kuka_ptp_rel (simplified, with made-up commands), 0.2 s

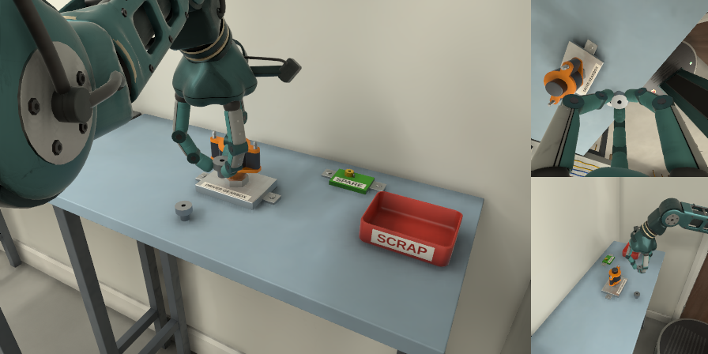R joints -33 -1 102 -13 -63 -160, 397 177 110, 1 0 -100, -97 -25 -1, 19, tips 0 -19 152, 16 9 153, -15 9 152. Torso joints 830. Base. Camera 54 -204 393, 64 56 -52, 66 -76 -1

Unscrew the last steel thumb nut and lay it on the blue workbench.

PTP_REL {A1 -0.80, A2 -1.37, A3 -7.13, A4 -1.92, A5 8.07, A6 3.41}
GRIP(4.0)
SET_thumb({thumb_x 0.0, thumb_y 1.5, thumb_z -0.5})
SET_index({index_x -2.0, index_y -1.0, index_z -1.5})
SET_middle({middle_x 2.0, middle_y -1.0, middle_z -1.5})
